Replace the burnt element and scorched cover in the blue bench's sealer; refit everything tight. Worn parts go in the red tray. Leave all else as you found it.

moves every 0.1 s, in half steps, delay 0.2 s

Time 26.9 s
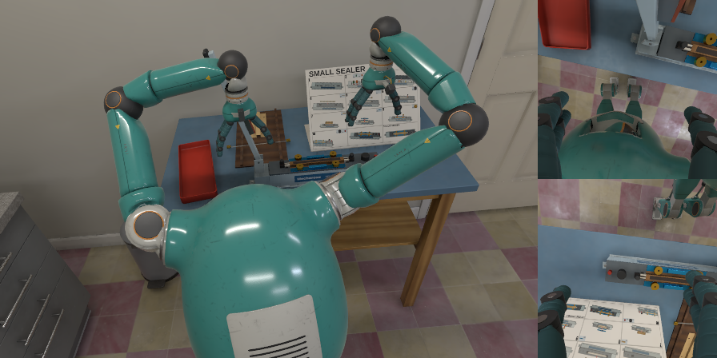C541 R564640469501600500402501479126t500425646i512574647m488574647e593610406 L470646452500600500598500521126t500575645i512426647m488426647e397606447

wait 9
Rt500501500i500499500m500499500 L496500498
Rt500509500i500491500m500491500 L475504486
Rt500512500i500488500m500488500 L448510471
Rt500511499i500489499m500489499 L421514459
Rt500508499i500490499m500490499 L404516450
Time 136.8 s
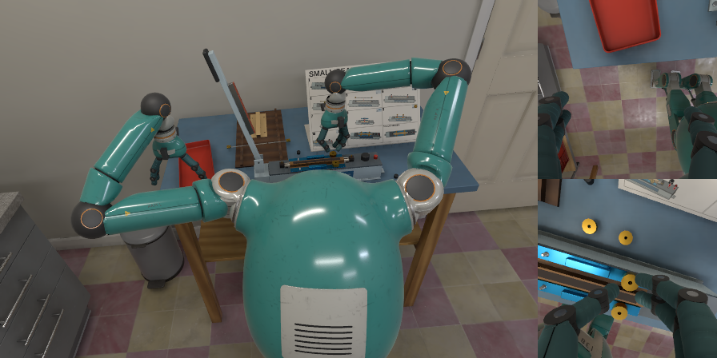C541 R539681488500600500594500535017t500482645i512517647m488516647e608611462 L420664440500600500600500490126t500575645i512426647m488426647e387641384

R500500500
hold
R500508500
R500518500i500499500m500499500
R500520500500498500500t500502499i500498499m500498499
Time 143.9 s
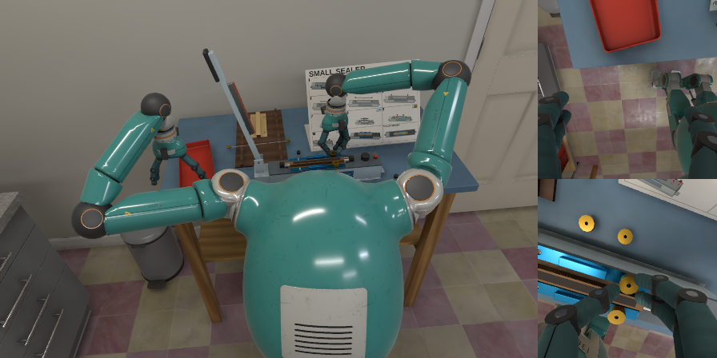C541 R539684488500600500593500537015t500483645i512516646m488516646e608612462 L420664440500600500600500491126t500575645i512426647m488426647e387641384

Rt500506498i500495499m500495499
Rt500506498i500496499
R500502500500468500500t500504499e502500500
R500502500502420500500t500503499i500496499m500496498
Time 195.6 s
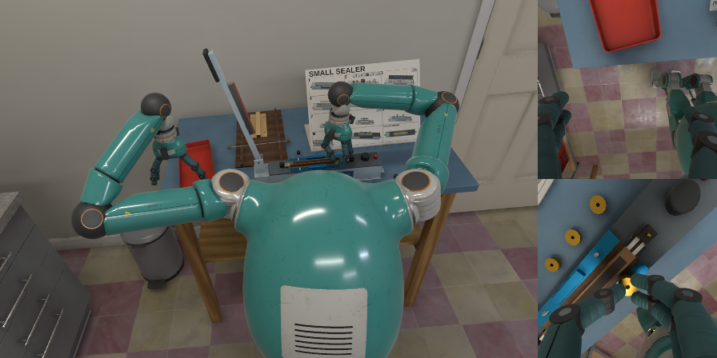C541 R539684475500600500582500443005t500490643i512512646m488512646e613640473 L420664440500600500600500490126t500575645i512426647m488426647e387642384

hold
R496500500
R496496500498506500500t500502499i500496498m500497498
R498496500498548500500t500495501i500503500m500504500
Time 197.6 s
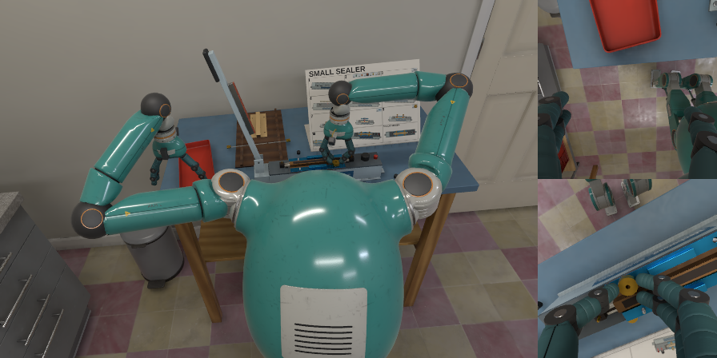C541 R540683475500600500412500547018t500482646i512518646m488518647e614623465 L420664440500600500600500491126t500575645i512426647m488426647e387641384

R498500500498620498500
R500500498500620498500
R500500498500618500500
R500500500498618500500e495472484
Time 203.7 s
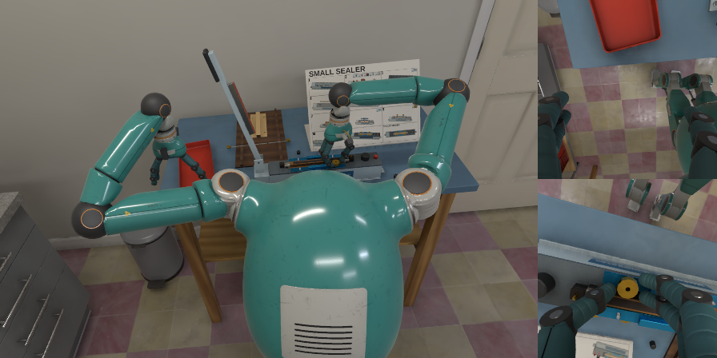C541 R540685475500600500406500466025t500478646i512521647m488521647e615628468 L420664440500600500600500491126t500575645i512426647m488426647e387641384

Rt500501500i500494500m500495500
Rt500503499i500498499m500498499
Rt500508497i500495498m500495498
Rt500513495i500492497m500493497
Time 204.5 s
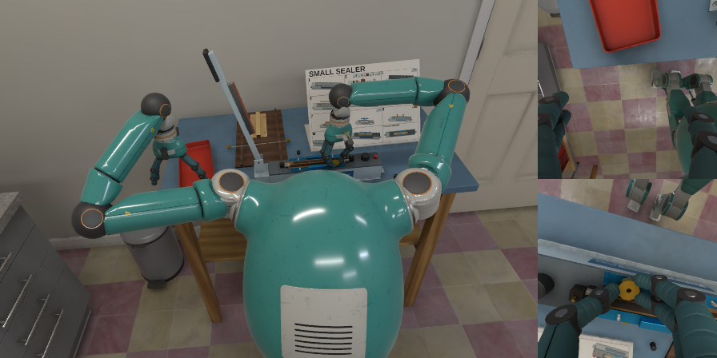C541 R540686475500600500406500466014t500484645i512515647m488515646e615628468 L420664440500600500600500490126t500575645i512426647m488426647e387641384

hold
R498498500502474500500
R498498500502448500500e498502502
R498496500500450500500
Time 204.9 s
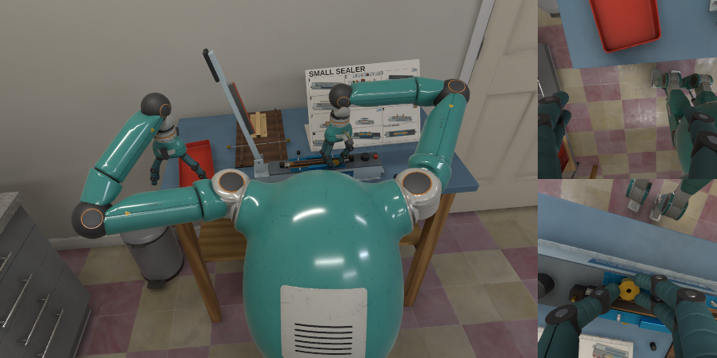C541 R540686475500600500407500464014t500484645i512515646m488514646e615628468 L420664440500600500600500490126t500575645i512426647m488426647e387641384

R500494500500466500500
R500492500500482500500
R500490500
R500492500
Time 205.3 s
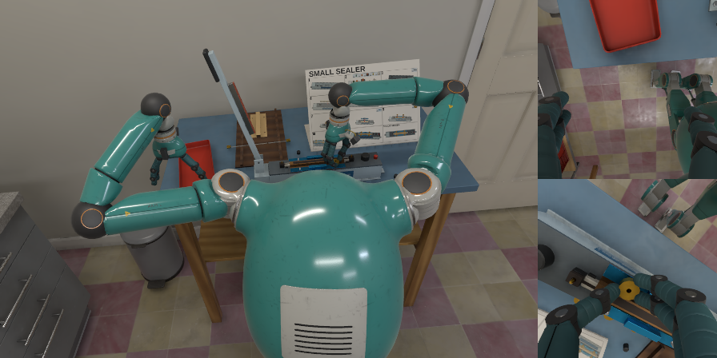C541 R540685475500600500423500437013t500484645i512515646m488515646e615629468 L420664440500600500600500491126t500575645i512426647m488426647e387642384

hold
hold
hold
R499486512500506500500
R496476530500516500500
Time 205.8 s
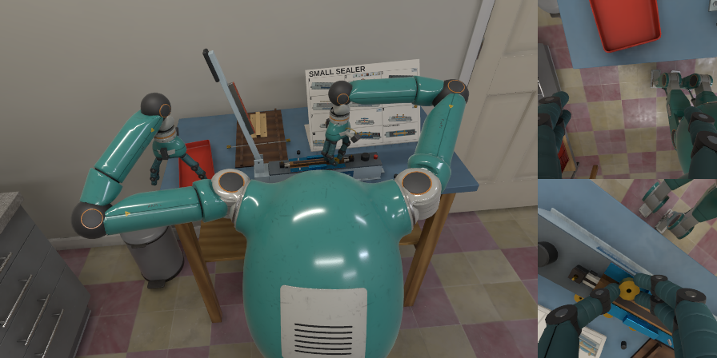C541 R540683475500600500423500436013t500484645i512515646m488515646e615629468 L420664440500600500600500490126t500575645i512426647m488426647e387642384

R490490563500534500500
R486516593500550500500
R484534613500560500500e466518524
R484544615500560500500e458520527
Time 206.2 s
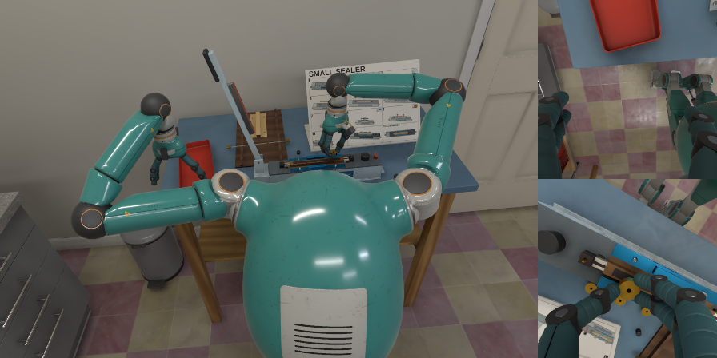C541 R538681485500600500413500451013t500484645i512515646m488515646e613628469 L420664440500600500600500491126t500575645i512426647m488426647e387641384

R486562595500550500500e462530527
R489576569500538500500e473538522
R495568538502522500500
R499548514
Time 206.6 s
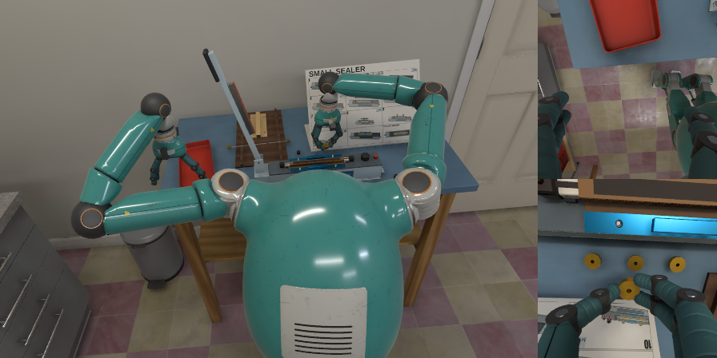C541 R535693507500600499401500489013t500484645i512515646m488515646e605633475 L420664440500600500600500490126t500575645i512426647m488426647e387641384

R500530502
R500524498
R498512500
hold
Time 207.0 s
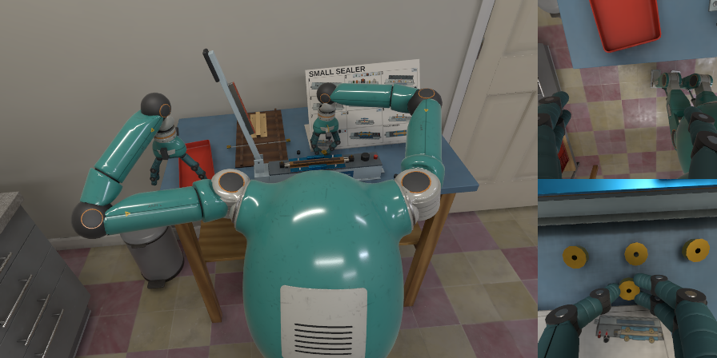C541 R535702510500600500400500495013t500484645i512515646m488515646e603639477 L420664440500600500600500490126t500575645i512426647m488426647e387642384

hold
R500502500
hold
hold
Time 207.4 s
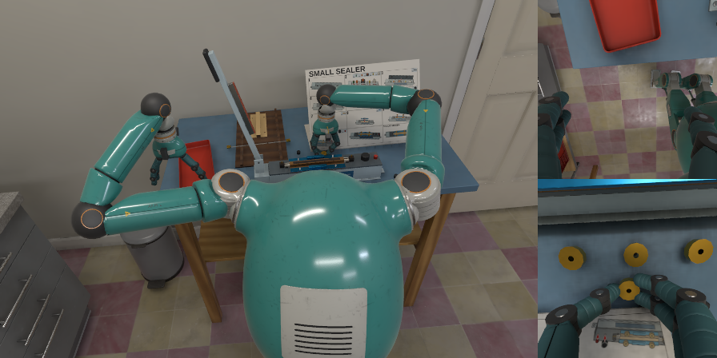C541 R535703510500600500400500495013t500484645i512515646m488515646e603640477 L420664440500600500600500490126t500575645i512426647m488426647e387642384

Rt500507498i500495499m500496499
Rt500499500i500499500m500499500
Rt500499500i500501500m500502500
Rt500498500i500503500m500503500
Rt500497500i500504500m500504500
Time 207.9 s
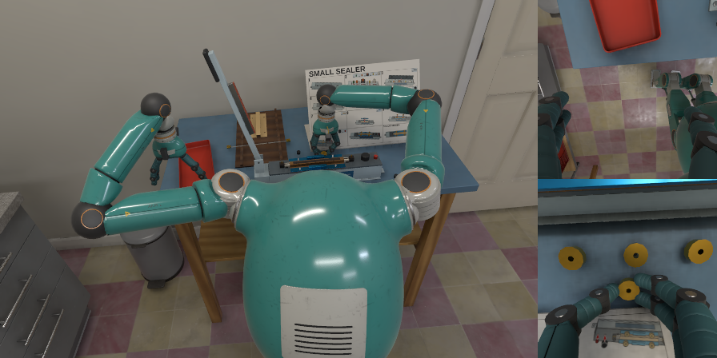C541 R535703510500600500400500495016t500482646i512515647m488515646e603640477 L420664440500600500600500490126t500575645i512426647m488426647e387642384

Ri500504500
Rt500497500m500502500
Rt500497500
hold
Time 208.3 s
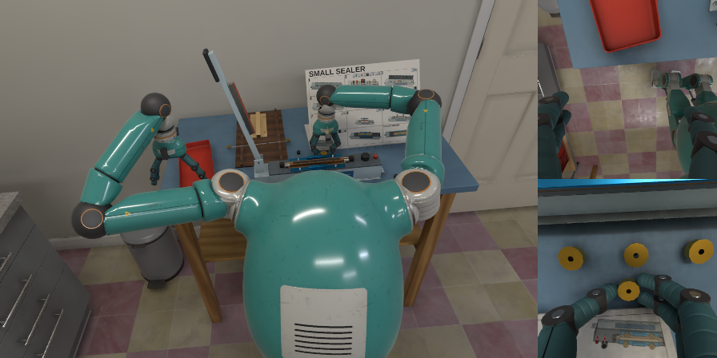C541 R535703510500600500400500495022t500480646i512519647m488519646e603640477 L420664440500600500600500490126t500575645i512426647m488426647e387642384

hold
R500486498
R500464498
R499440482500486500500t500501500m500501500
R495424454500466500500e509460485
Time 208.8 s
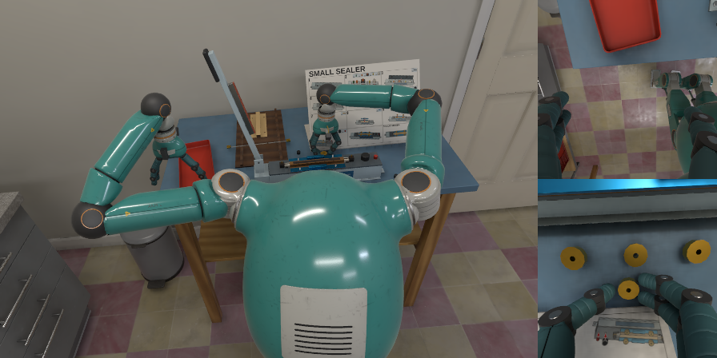C541 R535701510500600500400500495025t500477645i512520647m488519647e603639477 L420664440500600500600500490126t500575645i512426647m488426647e387642384

R489420429500448500500m500501500e513454481
R486424411500436500500m500501500e509460483
R488440415500438500500e507470485
R491458432500452500500
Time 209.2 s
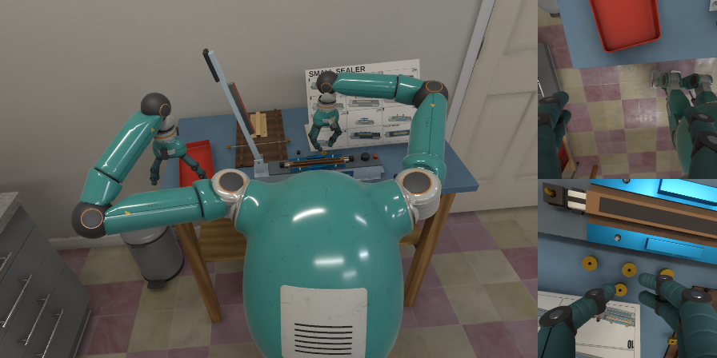C541 R533687501500600500404500472025t500478645i512520647m488520647e604632474 L420664440500600500600500490126t500575645i512426647m488426647e387641384

R495474456498468500500
R497488482
hold
R500500502500500500500
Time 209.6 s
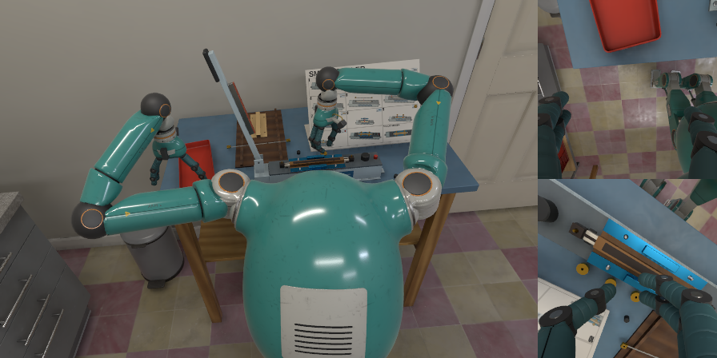C541 R531677486500600500421500439025t500478645i512520647m488521647e605627472 L420664440500600500600500491126t500575645i512426647m488426647e387642384

hold
R500500500
Rt500497501i500503501m500503501
Rt500484505i500516504m500515504
Rt500468505i500535504m500534504
Rt500456500i500545500m500543500
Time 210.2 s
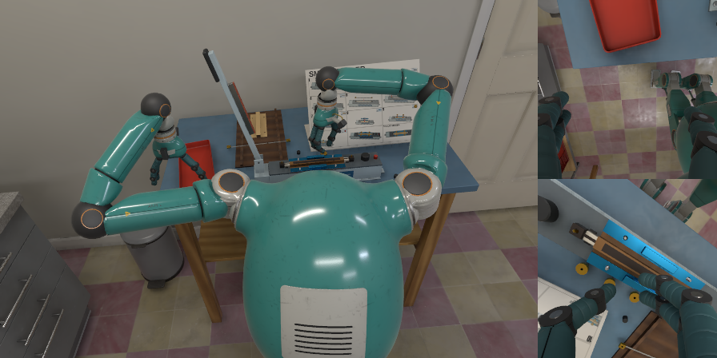C541 R531677486500600500421500438025t500478645i512520647m488521647e605627472 L420664440500600500600500490126t500575645i512426647m488426647e387642384

Rt500462496i500538496m500538496
Rt500477495i500522495
hold
Rt500497498
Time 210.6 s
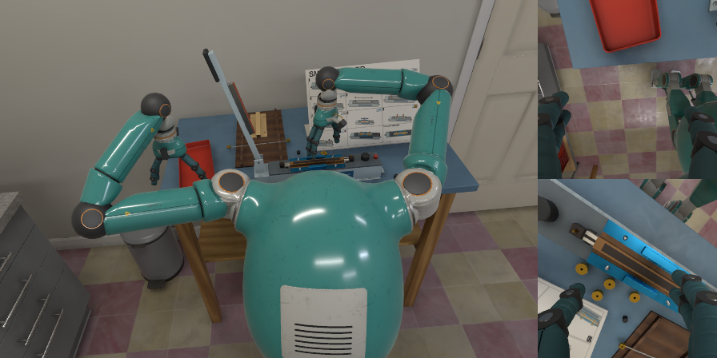C541 R531677486500600500421500438112t500435649i512565650m488564650e605627472 L420664440500600500600500490126t500575645i512426647m488426647e387642384

hold
R500500500500498500500t500507500i500492500m500492500
R498502500500492500500t500512500i500488500m500488500
R496502500500488500500t500511499i500489499
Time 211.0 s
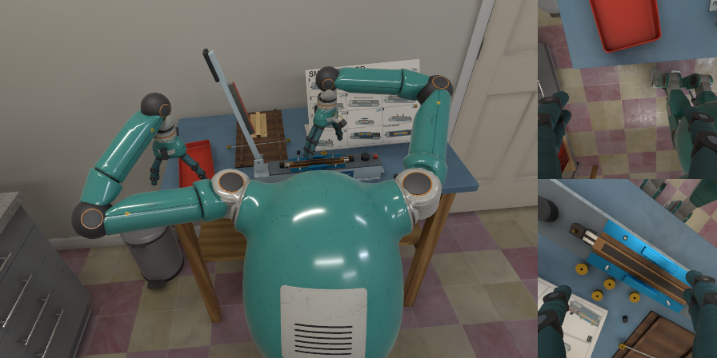C541 R531677486500600500421500438126t500426646i512574647m488574647e605627472 L420664440500600500600500490126t500575645i512426647m488426647e387642384

R496502500498486500500t500508499i500490499m500491499
R496502500498486500500t500506500i500489500m500490500
R496502500500486500500t500506500i500488500m500489499
R496502500500486500500t500506500i500488500m500489500
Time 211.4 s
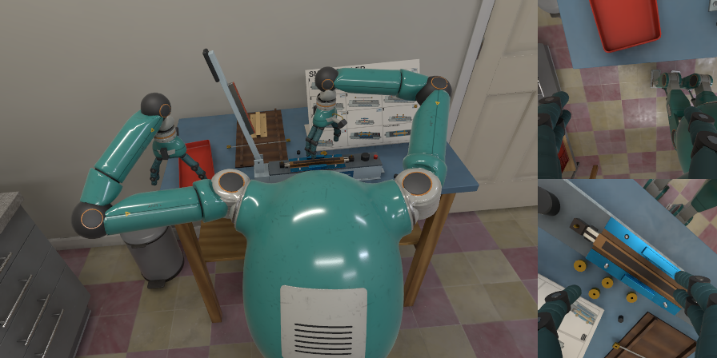C541 R531677486500600499426499433104t500438645i512560647m488560647e605627473 L420664440500600500600500490126t500575645i512426647m488426647e387642384

R496502500500484500500t500507500i500488496m500489498
R496504502498480500500t500507500i500488490m500488492
R494504502498476500500t500508500i500487485m500487487
R494504500498476500500t500509497i500489488m500488486e494500502
